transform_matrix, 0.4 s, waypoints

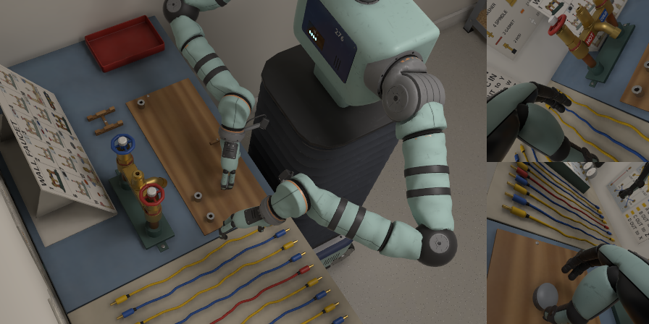R 332 49 47, 0 0 -100, 64 77 0, 48, tips 12 9 104, 20 70 105, 5 70 105. L 412 239 153, 0 0 -100, -94 33 0, 71, tips 13 2 105, 20 -81 105, 5 -81 105. Base. Camera 813 695 1458, -32 -40 -86, -86 50 9
right matrix: -0.772 0.635 0.004 0.332 0.635 0.772 -0.002 0.049 -0.005 0.001 -1.000 0.047; gripper: 0.048; thumb: 0.012 0.009 0.104; index: 0.020 0.070 0.105; middle: 0.005 0.070 0.105
left matrix: -0.335 -0.942 -0.004 0.412 -0.942 0.335 -0.003 0.239 0.004 0.003 -1.000 0.153; gripper: 0.071; thumb: 0.013 0.002 0.105; index: 0.020 -0.081 0.105; middle: 0.005 -0.081 0.105
base: 0.000 0.000 0.000

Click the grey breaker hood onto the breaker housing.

right matrix: -0.767 0.642 -0.002 0.333 0.642 0.767 0.008 0.049 0.007 0.005 -1.000 0.013
left matrix: -0.335 -0.942 -0.004 0.412 -0.942 0.335 -0.002 0.239 0.003 0.003 -1.000 0.153
